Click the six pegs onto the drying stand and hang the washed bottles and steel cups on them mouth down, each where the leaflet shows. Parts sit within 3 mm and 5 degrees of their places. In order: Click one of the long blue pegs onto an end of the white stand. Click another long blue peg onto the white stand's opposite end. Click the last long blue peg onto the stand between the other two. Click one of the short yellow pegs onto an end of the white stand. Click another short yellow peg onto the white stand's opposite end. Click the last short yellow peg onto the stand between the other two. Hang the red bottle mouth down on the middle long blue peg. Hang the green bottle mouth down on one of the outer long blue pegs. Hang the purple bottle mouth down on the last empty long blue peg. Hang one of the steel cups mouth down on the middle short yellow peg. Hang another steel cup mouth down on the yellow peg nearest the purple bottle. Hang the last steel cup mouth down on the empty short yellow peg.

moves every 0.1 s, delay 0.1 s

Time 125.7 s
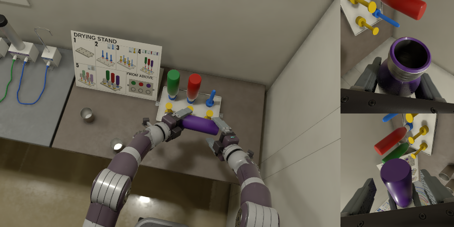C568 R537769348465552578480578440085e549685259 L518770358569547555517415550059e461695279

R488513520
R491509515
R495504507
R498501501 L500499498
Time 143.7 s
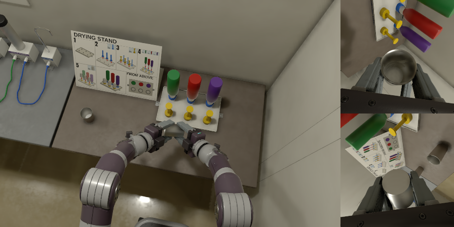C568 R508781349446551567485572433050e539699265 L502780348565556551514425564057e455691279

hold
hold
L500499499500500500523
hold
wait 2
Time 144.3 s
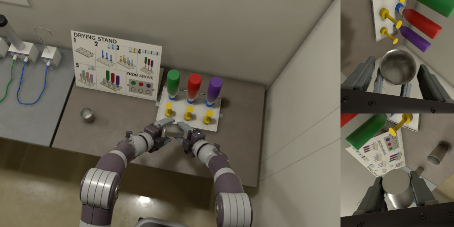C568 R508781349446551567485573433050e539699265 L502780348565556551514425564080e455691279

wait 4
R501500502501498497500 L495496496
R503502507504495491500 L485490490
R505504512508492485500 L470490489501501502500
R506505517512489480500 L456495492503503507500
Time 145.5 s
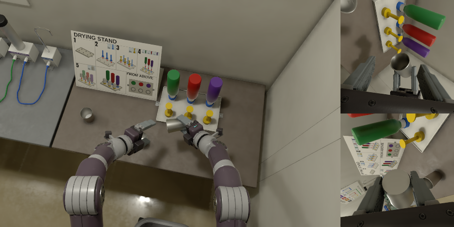C568 R511785360453557567532582452050e539705272 L476781347557562553534423554080e444689276

R508506521514487476500 L449523514512507523500
R508506520513487476500 L448523513512507523500
R508506521513487476500 L448522514512507522500
R508506521514487476500 L449522514512507522500
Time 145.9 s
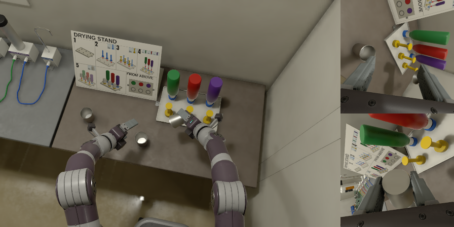C568 R515788369460559570566571477050e539711276 L455791353543568559562430535080e436695281

R508506521514487476500 L449522514512506523500
R508506521513487476500 L449521515513506523500
R508505521513488476500 L449520515513507523500
R508506521514488476500 L449521514512507523500
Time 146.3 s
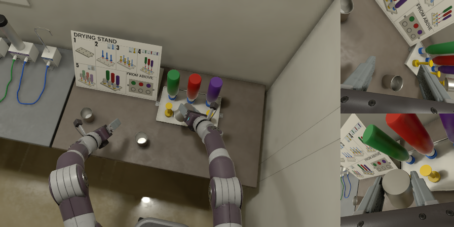C568 R518792380468558575591541507050e538719280 L431801361527567569586451514080e429705284

R507507519513488477500 L449520514512507522500
R507509516512488479500 L449520514513507522500
R505509511510490482500 L453520515512506522500
R504509506508492486500 L459520515511505520500
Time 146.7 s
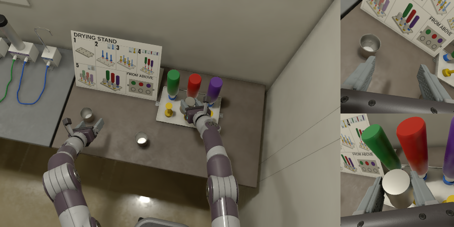C568 R520795387472555579596512526050e538729282 L413809367516561577597475499080e420718287

R502507502506495491500 L468518515510504517500
L479516514508504513500
L490511511505502509500
R501498498500500500500
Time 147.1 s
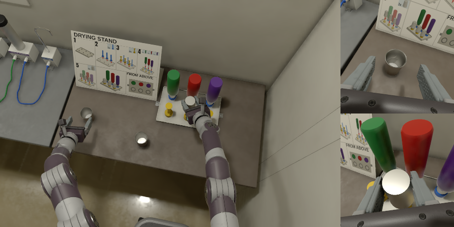C568 R520798388473553581595500532050e538734281 L401817374510554584599497490080e416730289

L500500500501500502500
hold
hold
R502512498500500501500
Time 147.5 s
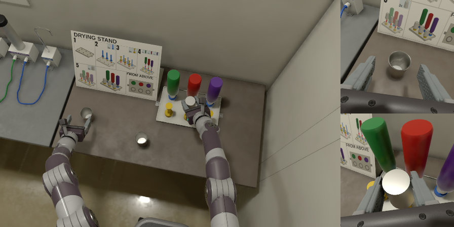C568 R521798388473553581595500532050e538733281 L401817374508553584600500490080e416731289

R504525497499500501500
R504534497499500501500
R503535498
R501532498
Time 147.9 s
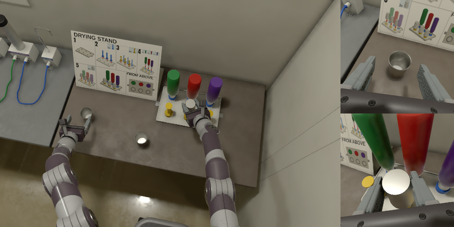C568 R522811388472554580595501532050e539744282 L401817374508553584600500490080e416731289

R501526498
R500519498
R501514498
R501507498
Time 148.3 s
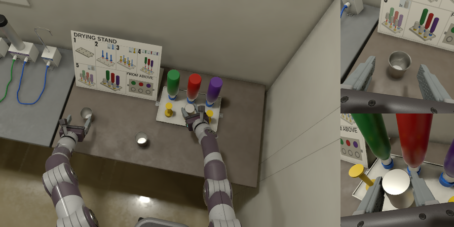C568 R521820388472553580595501532050e539752283 L401817374508553584600500490080e416731289

hold
hold
hold
R501501498500500500522 L503505504500501500514
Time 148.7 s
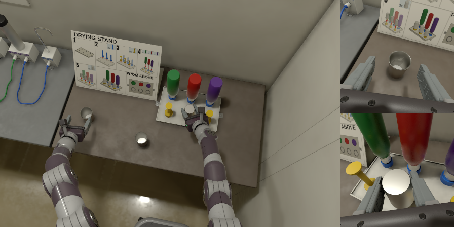C568 R522820388472553580595501532050e539753283 L401817374508553584600500490080e416731290

L504511509500503500500
Re499496504 L506516514500504500500
L506519516501505500500
R500498499 L506520516
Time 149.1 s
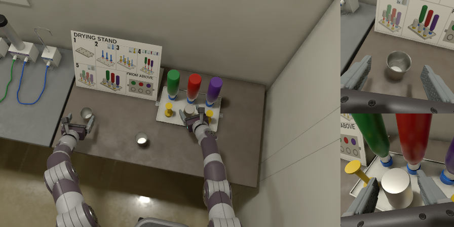C568 R522821388472553580595501532072e539752283 L402823379512553584599500486094e415738294

R501497497 L505517514
R504490489 L505513511500500500500
R507483481 L504510508
R509477474 L502504503
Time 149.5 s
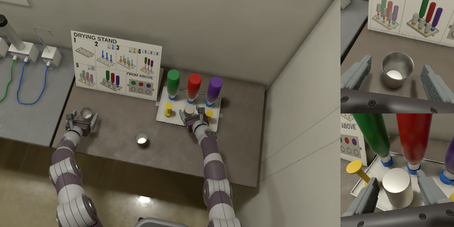C568 R523817384472553580595501532072e540748280 L404831386514553583599500483094e415746298

R509475471
R508478474
R507484480
R504491489 L501499500
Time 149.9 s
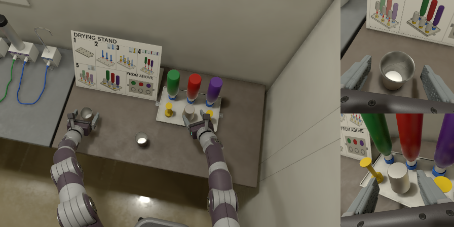C568 R526809374472553580595501532072e541738271 L404831386514553584599500484094e415747298

hold
hold
hold
R501499498
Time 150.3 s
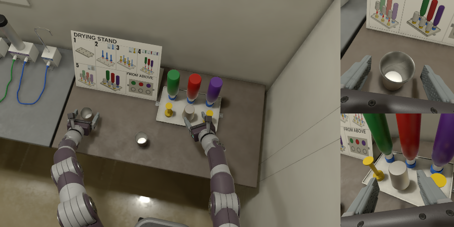C568 R526808373472553580595501532072e541737270 L404832386514553584599500484094e416747298

hold
hold
L501498499
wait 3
R501499499500500500508 L501498498500500500460
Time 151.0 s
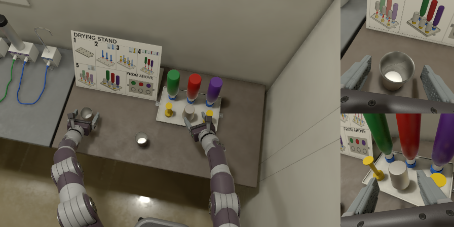C568 R527808373472553580595501532072e541737270 L405831386514553584599500484094e416747298

L501498499500500500460
L500498499500500500460
L500499499500500500460
L500499499500500500490
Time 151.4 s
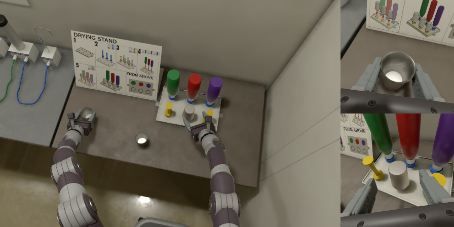C568 R527808373472553580595501532080e541737270 L404831386514553583599500484057e415746298

L501499499500500501490
R498497496498502504500 L503492498500500500490
R494493493495505510500 L505479497
R489488488492508516500 L514468493497497493500
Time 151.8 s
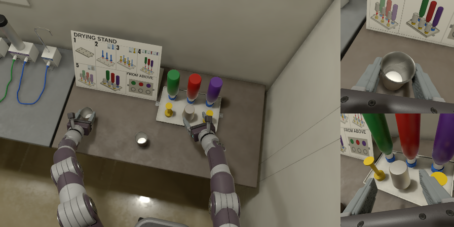C568 R525807372471554579595508529080e541735270 L405828386514553583599499484057e416743298

R486484484489510522500 L528463488493492483500
R484483483487512525500 L540465483490489476500
R483483483487513526500 L547471481488488474500
R482483483487512526500 L549476480488488474500
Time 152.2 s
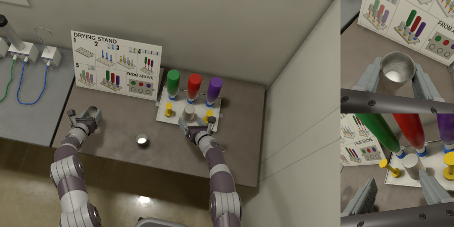C568 R519801365466557575590544508080e539724269 L420814380519559579595469500057e424725295

R482482483486512526500 L550477480488488474500
R482482483486512526500 L551477479488488473500
R482482483486512526500 L551476479488488473500
R483482483487512526500 L551476479489488473500
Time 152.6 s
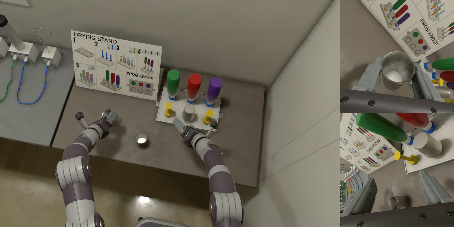C568 R511794359457557571566573482080e538714267 L440805371528563572575439524057e433711291

R482482483487512527500 L551476479489488473500
R482482483487512527500 L551476479488488473500
R482481483486512526500 L551475480488489473500
R483482484487511525500 L549476481489489474500
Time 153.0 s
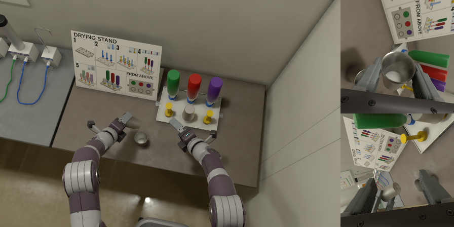C568 R504786352449552569529585457080e537707264 L461795363539562568542422547057e441701286

R485484486488510523500 L545478482490490476500
R487486488490509519500 L539481484491491480500
R490488490492507515500 L530485488493493484500
R493492493495504510500 L520489492496496489500
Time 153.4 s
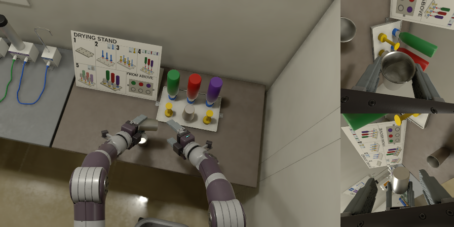C568 R498780346444547569495581441080e535703261 L478787356548558566509422562057e447695281

L509495495498498495500
R499499499500500501500
L500499499500500499500
hold
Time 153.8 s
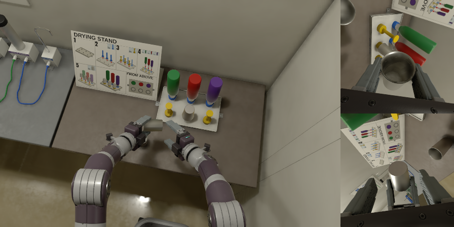C568 R497780346443546568493580441080e535702260 L479786356549557566506422563057e448695280

hold
R494503505
R486509512500500501500
R481513518
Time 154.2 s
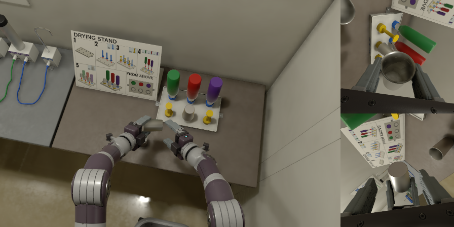C568 R493782350443546568493580441080e534705263 L479786356549557566506422563057e448695280

R480514519499500501500
R483512517
R487508512
R493504505
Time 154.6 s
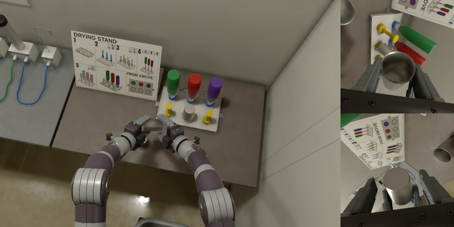C568 R487787356443546568492579440080e530711270 L479786356549557566506422563057e448695280

hold
R500499499
hold
hold
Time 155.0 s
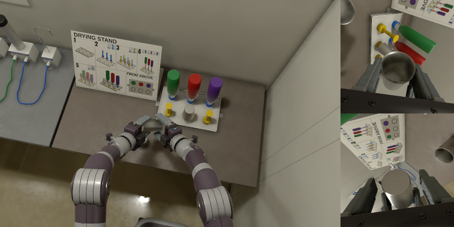C568 R486787357443546568492580440080e529711270 L479786356549557566506422563057e448695280

hold
R501499499501500500460
R501499499501500500460
R500499498500500500460
R500499498500500500490
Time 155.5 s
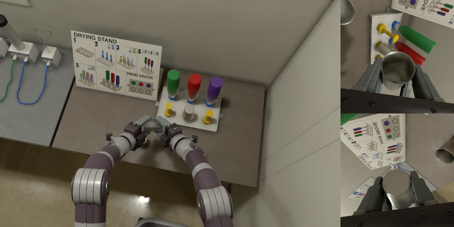C568 R486787357443545568492580440049e529711270 L479786356549557566506422563057e448695280

R500499499500500500490
R500499499500500500490
hold
L501499499
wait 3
L501499499500500500523
hold
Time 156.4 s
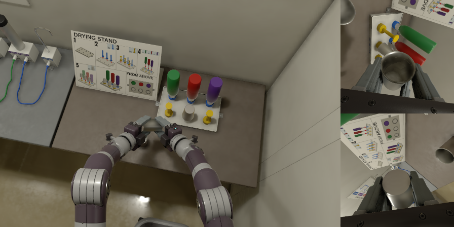C568 R486787357443546568492580440049e529711270 L479786356549557566506422563059e448695280

hold
hold
L500499499
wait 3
R506500501502498497500 L498496495
R514501504505495491500 L492490488
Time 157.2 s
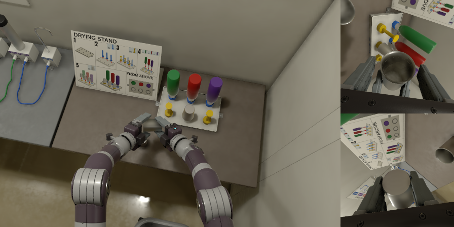C568 R486787357443546568493580440049e530712271 L479786356549557566506422563080e448694280

R523502508509492484500 L488484481
R531503512513489478500 L485480477
R535504514515487475500 L485480478
R537505514515487474500 L488484482
